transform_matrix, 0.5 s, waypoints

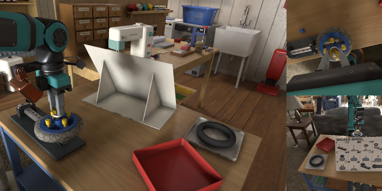R 382 247 146, 0 0 -100, 38 -93 0, 30. Camera 337 -352 488, 45 77 -45, 88 -47 7
matrix: 0.925 0.379 -0.004 0.382 0.379 -0.925 -0.002 0.247 -0.005 0.000 -1.000 0.146; gripper: 0.030

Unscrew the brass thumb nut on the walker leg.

matrix: 0.996 -0.094 -0.001 0.382 -0.094 -0.996 -0.009 0.247 0.000 0.009 -1.000 0.146; gripper: 0.040
